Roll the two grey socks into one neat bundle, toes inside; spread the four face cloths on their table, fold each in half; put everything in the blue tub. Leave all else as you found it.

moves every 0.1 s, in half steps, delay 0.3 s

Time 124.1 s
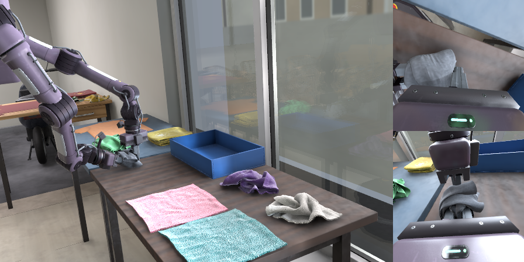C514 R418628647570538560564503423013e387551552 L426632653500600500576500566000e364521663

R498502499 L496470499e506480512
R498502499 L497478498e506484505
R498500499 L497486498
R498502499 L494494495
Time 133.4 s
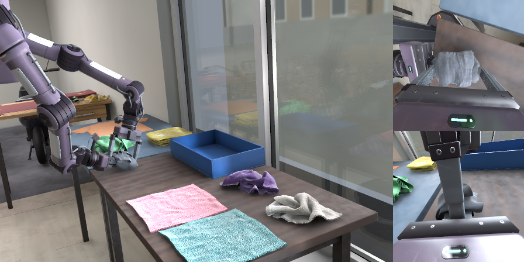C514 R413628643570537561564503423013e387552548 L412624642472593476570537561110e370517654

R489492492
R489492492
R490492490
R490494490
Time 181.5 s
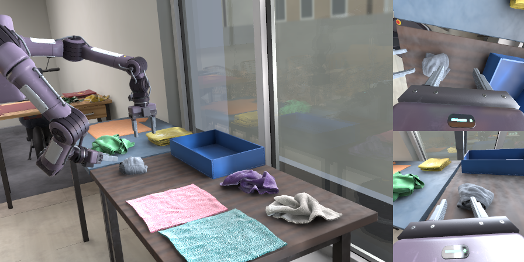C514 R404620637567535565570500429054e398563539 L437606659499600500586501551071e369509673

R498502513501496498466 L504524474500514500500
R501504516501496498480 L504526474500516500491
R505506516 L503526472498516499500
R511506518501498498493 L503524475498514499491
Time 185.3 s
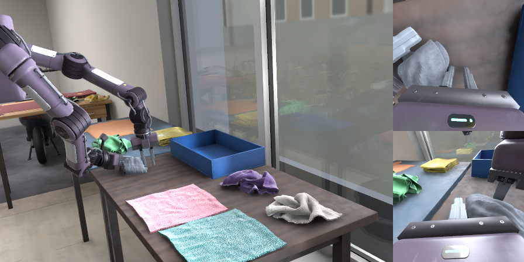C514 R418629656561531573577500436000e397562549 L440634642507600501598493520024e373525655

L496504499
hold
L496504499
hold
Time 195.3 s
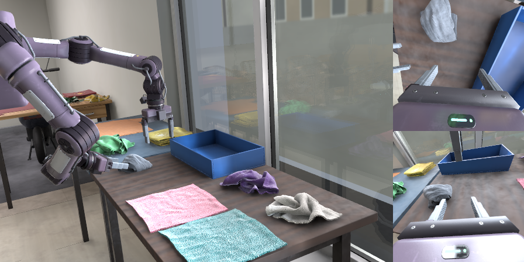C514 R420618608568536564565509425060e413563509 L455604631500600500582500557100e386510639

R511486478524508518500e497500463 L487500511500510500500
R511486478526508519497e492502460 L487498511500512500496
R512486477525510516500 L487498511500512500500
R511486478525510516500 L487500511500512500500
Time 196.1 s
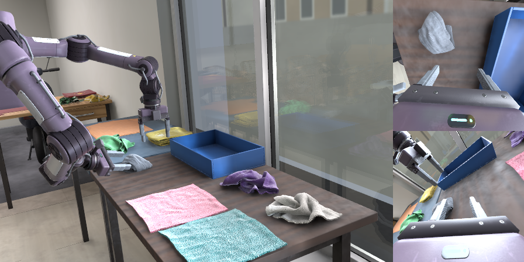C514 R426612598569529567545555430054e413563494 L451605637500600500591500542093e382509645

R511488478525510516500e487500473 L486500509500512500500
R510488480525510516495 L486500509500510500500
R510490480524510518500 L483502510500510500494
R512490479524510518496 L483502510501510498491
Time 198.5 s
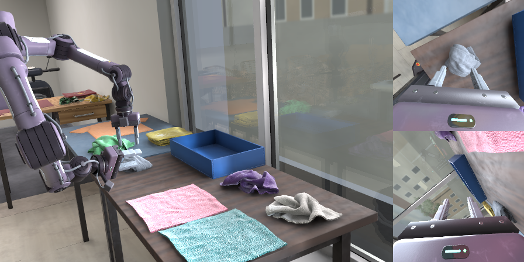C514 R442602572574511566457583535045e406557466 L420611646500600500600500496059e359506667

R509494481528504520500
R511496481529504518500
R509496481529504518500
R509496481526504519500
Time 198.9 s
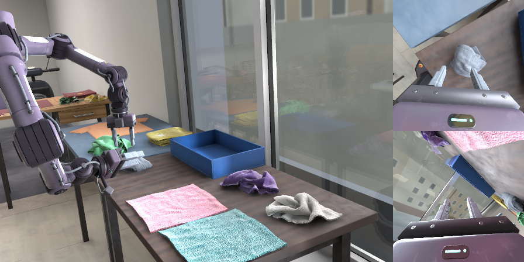C514 R444601568575509566446566553042e406555463 L416611646500600500600500493059e356505668

R507496483526504519500
R507496483528504520500
R509496481528504520500
R509498481526504519500e502496497
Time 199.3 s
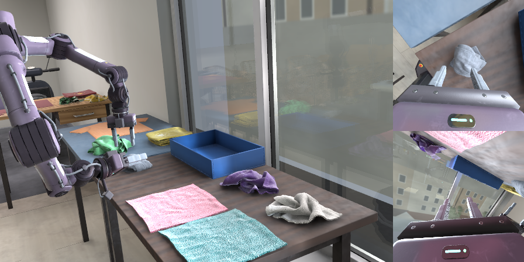C514 R447601564576506565440545566042e405554461 L416611646500600500600500493059e356505668

R510498483526504519500e503498500
R508498486525504516500e500500497
R504498491516504512500
R501498496505502504500
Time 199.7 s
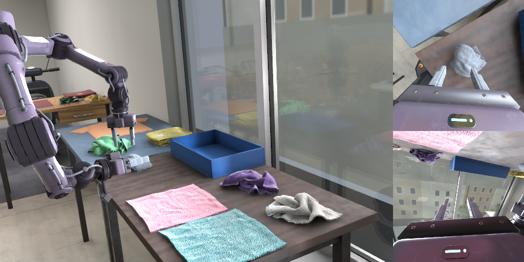C514 R449600561577505564437523574042e404552459 L416611646500600500600500493059e356505668

hold
hold
hold
hold
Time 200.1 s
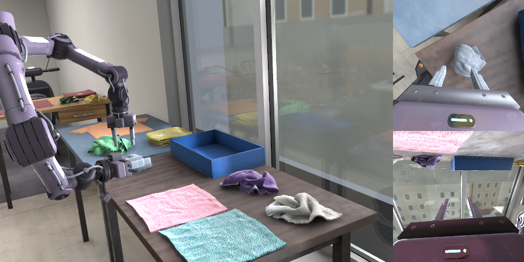C514 R450600559578503562438509578042e404552458 L416611646500600500600500493059e356505668

L498500499
R497498500 L500500500
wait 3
R498498499518500513500
R498498499534500527500
R498500499539502531500
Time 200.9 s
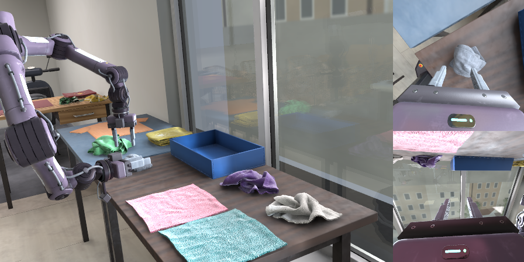C514 R450600559578503562438509578042e404552458 L417612646500600500600500493059e356506668

R498500499539502531500
R497498500541500532500
R497498500542500531500
R498500499540502529500e498502503
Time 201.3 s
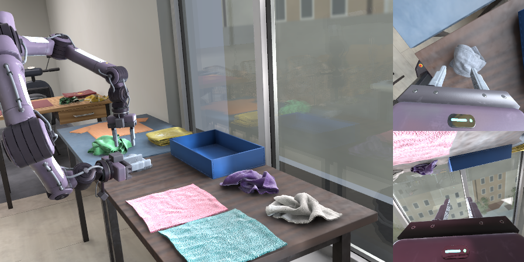C514 R450600559578503562439483577042e402553458 L417612646500600500600500493059e356506668

R498500499539502531500
R498498499539502531500
R498498499539500531500
R497498500539500531500
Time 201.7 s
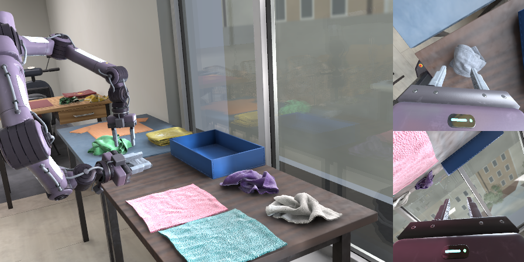C514 R450600559578502563448446566042e401553457 L417611646500600500600500493059e356505668

R498498499539502531500
R498498499539502531500
R498498499540502529500e499502502
R497500500540500529500
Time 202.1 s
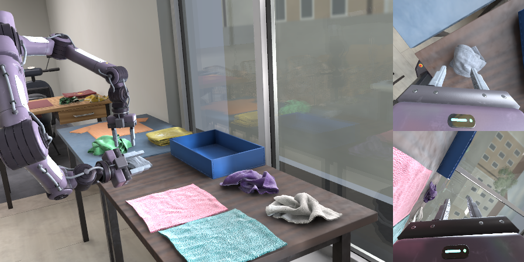C514 R450600559578502563465418546042e399553457 L417612646500600500600500493059e356505668

R497500500539500531500
R498498499539500531500
R498498499539502531500
R498498499538502530500
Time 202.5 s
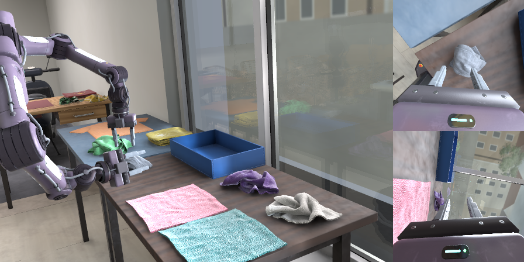C514 R450600559578501563487402518042e398554457 L417612646500600500600500493059e356505668

R498498499538500530500
R498500499540500529500
R498500499540500529500e499504502
R497500500538500530500
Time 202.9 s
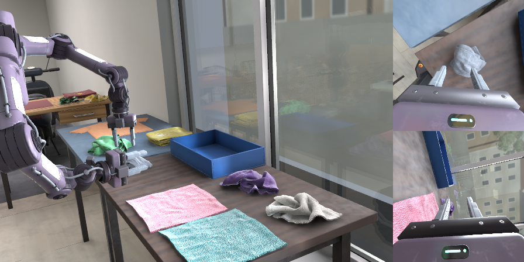C514 R450600559578502562512401488042e395555456 L417612646500600500600500493059e356505668

R498496499538500530500
R497498498538500530500
R497498500538500530500e468508499
R498498503534500525500e421518500
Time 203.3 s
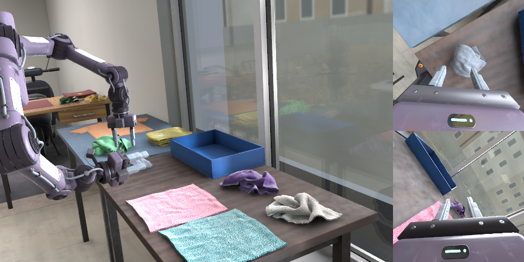C514 R450600559578501563531412463042e394555456 L417612646500600500600500493059e356506668

R497500500528500520500e389522503
R497500498525500520500e382518513
R498496499528500523500e373518536
R501498498534500527500e364518562
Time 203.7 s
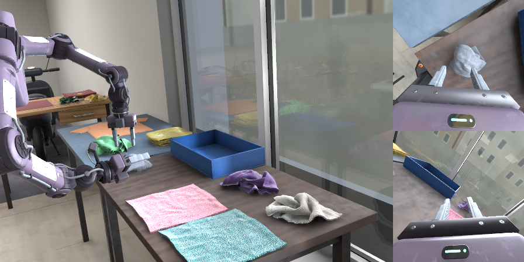C514 R450600559578501563549436441042e385557455 L417611646500600500600500493059e356505668

R501500496538500530500e372516585
R501498496536500529500e392510597
R498498496524500518500e438506571
hold
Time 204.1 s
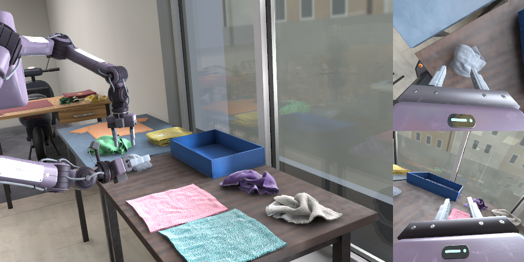C514 R450600559578500563559464427042e356561463 L417611646500600500600500493059e356505668

hold
hold
hold
L498524499
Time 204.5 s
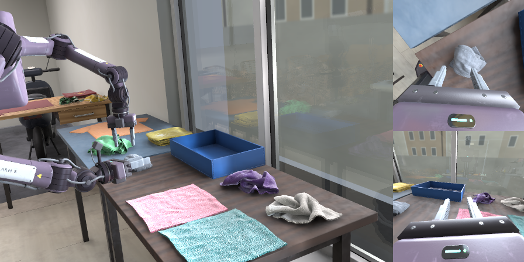C514 R450600559578500563562486423042e340562477 L416612646500600500600500493059e357506668

L498550499
L498556499
L498548499
L498542499
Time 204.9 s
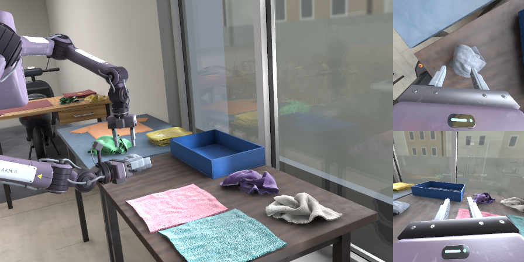C514 R450600559578500563562486423042e340562476 L417612646500600500600500493059e357507668

L497536498
L497530498
L498524499
L500518500
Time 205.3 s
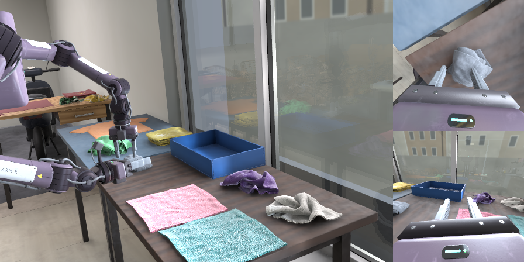C514 R450600559578500563562486423042e340562476 L417625646499600500600501493059e359513665

L498514499
hold
hold
hold
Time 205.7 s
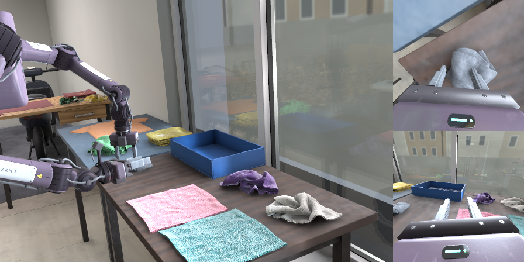C514 R450600559578500563562486423042e340562476 L417631646500600500600500493059e360516664

L498502499500500500488
hold
hold
hold
hold
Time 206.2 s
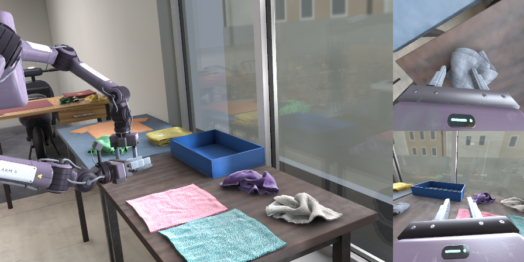C514 R450600559578500563562486423042e341562476 L417632646500600500600500493059e360517664

hold
L496502499502500501490
L496502499502500501490
L494502498499500502497
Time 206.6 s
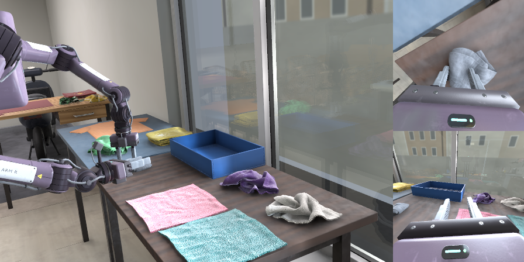C514 R450600559578500563562486423042e341562476 L417632646501600500600499493047e360517664

hold
hold
L496502499502500501490
hold
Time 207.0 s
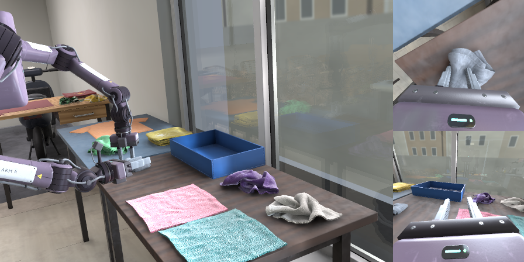C514 R450600559578500563562486423042e340562476 L417632646501600500600499493035e360517664

L496502499500500503497
hold
L496502499500500500500
hold
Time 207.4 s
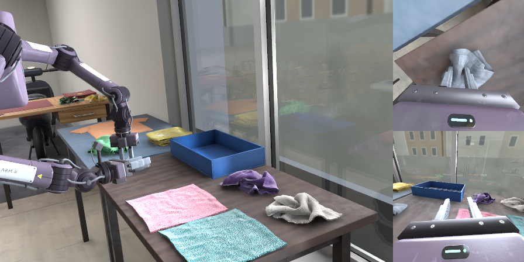C514 R450600559578500563562486423042e340562476 L417632646501600500600499493023e360517664

L493502500500500500490
hold
L494502501500500503497
hold
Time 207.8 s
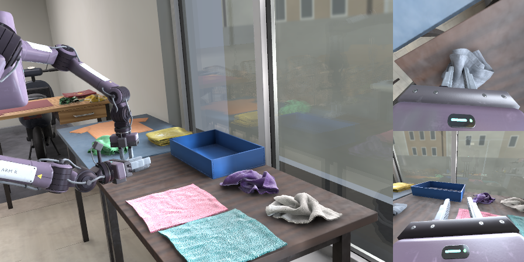C514 R450600559578500563562486423042e340562476 L417632646501600500600499493017e360517664

L496502499502500501493
L496502499500500500493
L494502501500500500495
L496502499502500501495
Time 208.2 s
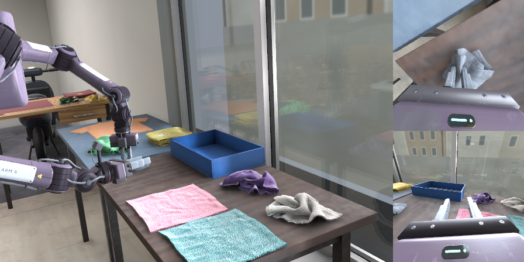C514 R450600559578500563562486423042e340562476 L417632646500600500600500493009e360517664

hold
L497502500
Le508496496
hold
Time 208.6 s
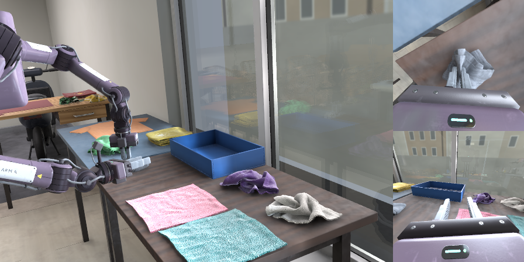C514 R450600559578500563562486423042e341562476 L417632646500600500600500493008e360517664

hold
hold
hold
L497488498500506500500
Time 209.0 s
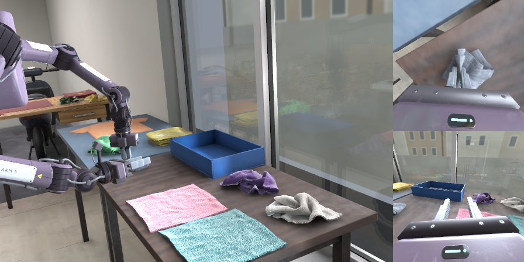C514 R450600559578500563562486423042e341562476 L417632646500600500600500493008e361516663

L498474496500514500500
L501466496500516500500
L502464494500516500500
L505462494500516500500
L505462494500516500500
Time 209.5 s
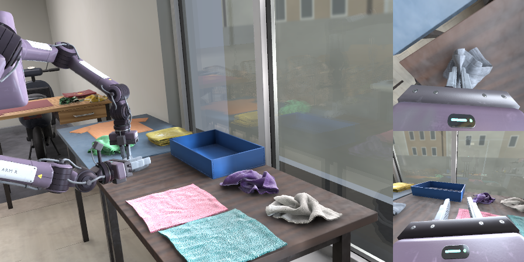C514 R450600559578500563562486423042e341562476 L417629645500600500599500486008e360514664

L505462494500516500500
L506460492500518500500
L506458492499522502500
L507458490500526500500
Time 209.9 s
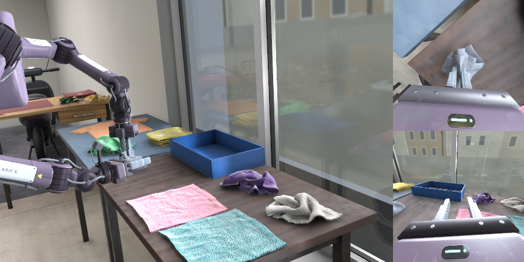C514 R450600559578500563562486423042e340562476 L418620644501600500597499474008e360510665

L508458489500526500500
L510458490500526500500
L510456490500528500500e509468494
L510456490500528500500
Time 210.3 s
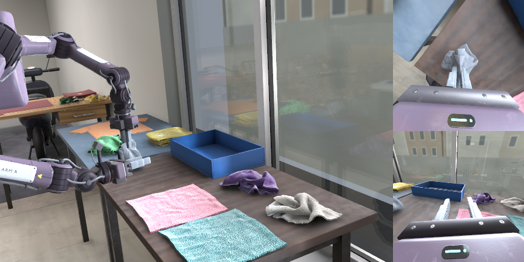C514 R450600559578500563562486423042e340562476 L420612643500600500591500458008e360504666

L513454489500526500500
L514452488500526500500
L515452486500528500500
L515452486500528500500
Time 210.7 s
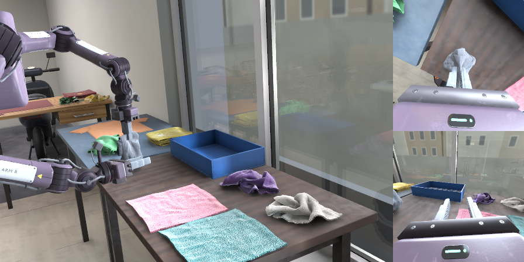C514 R450600559578500563562486423042e340562476 L422602641500600500581500441008e362498665

L514450488500526500500
L514454488500524500500
L509472491500516500500
L502490497
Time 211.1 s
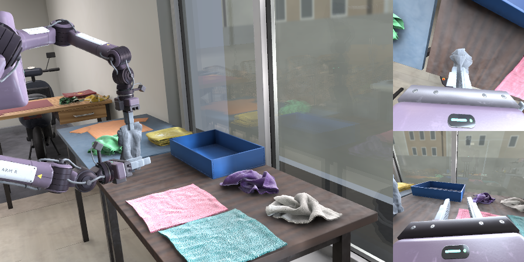C514 R450600559578500563562486423042e340562476 L426591638500600500567500426008e363492664

hold
hold
hold
hold
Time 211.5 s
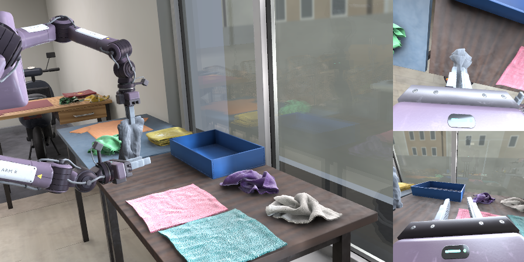C514 R450600559578500563562486423042e340562476 L428586637500600500560500420008e364489662

hold
L498498499
hold
hold
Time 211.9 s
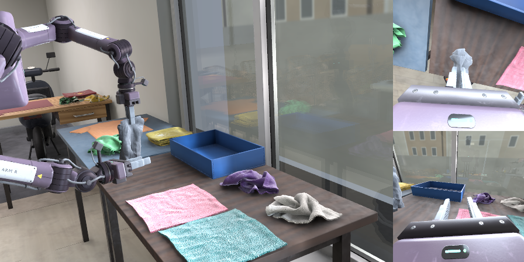C514 R450600559578500563562486423042e340562476 L428587637500600500560500420008e364489662

hold
hold
hold
L484500543500504500500
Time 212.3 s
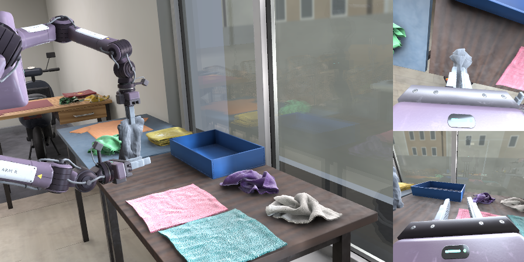C514 R450600559578500563562486423042e340562476 L428587637500600500560500420008e364489662

L469500586500506500500
L465502596500506500500e453492528
L467506587500506500500e464492519
L475508571500508500500
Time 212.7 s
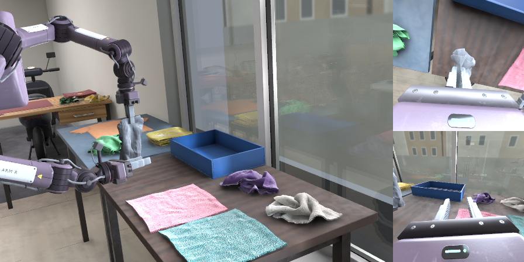C514 R450600558578500563562486423042e340562476 L426587643500600500559500419008e362489664

L482508556
L489508539503506500500
L494512523501508498500
L497522510500508500500
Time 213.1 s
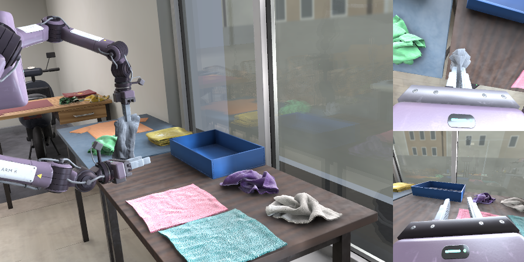C514 R450600559578500563562486423042e340562476 L419588662500600499555499417008e353488669

L499530504500506500500
L503536500500508500500
L504538495500508500500
L511536478501506498500
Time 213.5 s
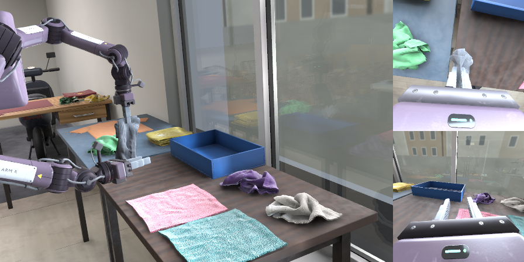C514 R450600559578500563562486423042e340562476 L419592667500600500552500414008e352489670

L522528459501506498500
L531524436500506500500
L537526425500506500500
L538534424
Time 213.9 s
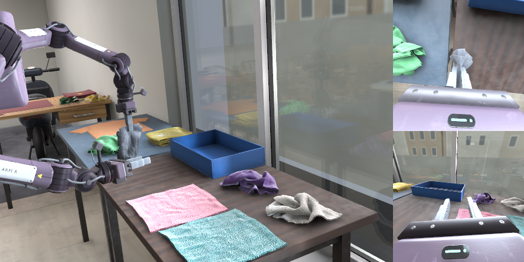C514 R450600559578500563562486423042e340562476 L421601664500600500548500412008e355494669

L538542427
L536548430
L535550431e555536448
L535552431
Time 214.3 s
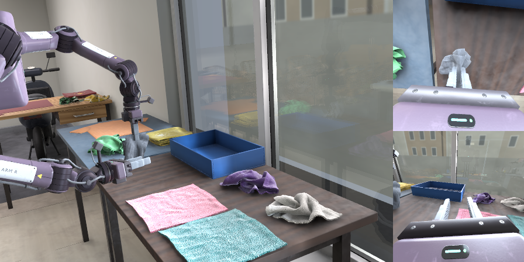C514 R450600559578500563562486423042e340562476 L428607650500600500545500411008e366499662

L534552433
L532548439
L526542447
L519534457
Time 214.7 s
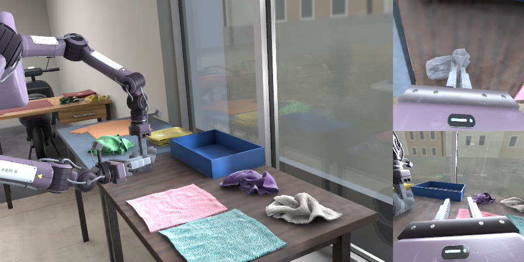C514 R450600559578500563562486423042e340562476 L437619635500600500545500411008e377507651

L515524466500500500500
L510516475
L506510482
L501506491
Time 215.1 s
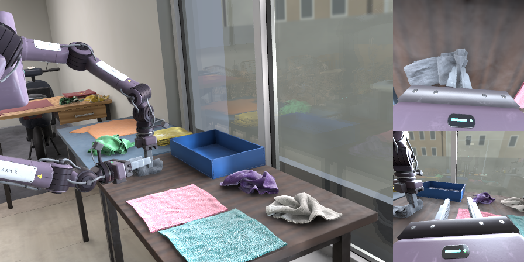C514 R450600559578500563562486423042e340562476 L443629623500600500545500411008e384516640

hold
hold
hold
hold
